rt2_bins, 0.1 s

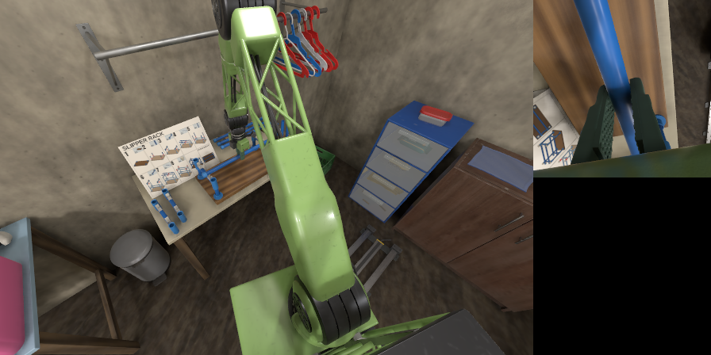R 793 42 160, 0 0 -100, -93 -36 0, 18. Base. Camera 14 169 890, 62 -22 -75, -33 -95 0

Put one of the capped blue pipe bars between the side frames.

0 128 128 126 128 128 128 255 128 128 128
